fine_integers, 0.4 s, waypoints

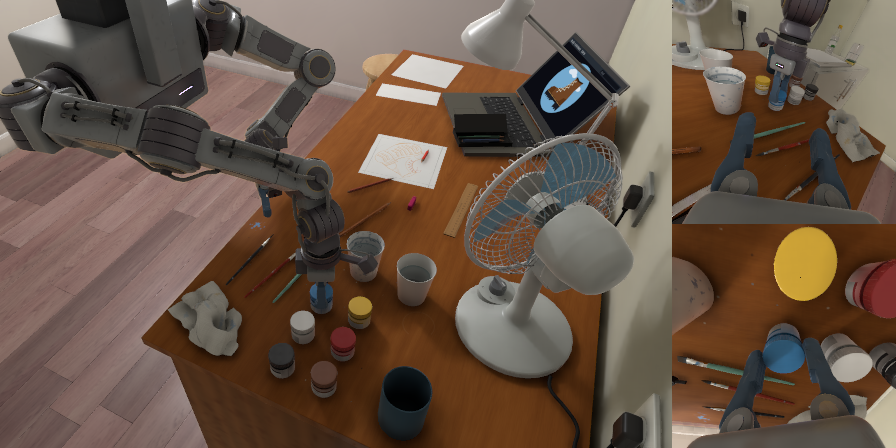R 494 -117 49, 0 0 -100, 45 -89 0, 41. L 348 3 110, 73 -65 -21, -66 -75 0, 60. Base. Camera 759 -624 749, -31 66 -68, 90 43 1
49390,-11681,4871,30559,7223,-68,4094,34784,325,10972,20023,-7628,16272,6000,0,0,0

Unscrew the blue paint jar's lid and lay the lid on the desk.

48649,-11055,9337,30560,7222,-67,3000,34853,303,10916,19982,-7601,16300,6000,1,22,-1
